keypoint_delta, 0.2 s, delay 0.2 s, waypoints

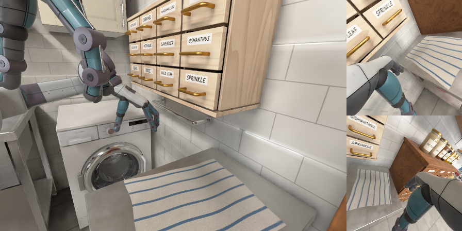R -158 31 210, 0 100 0, 98 0 -21, 119, tips 21 -14 152, 30 130 154, 6 130 155. L -135 250 554, -1 100 2, -99 0 -11, 119, tips 21 14 152, 30 -130 154, 6 -130 154. Camera 1250, 1 34 94, 100 -3 0

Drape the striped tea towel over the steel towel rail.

R500500500 L552546436503502490499499518
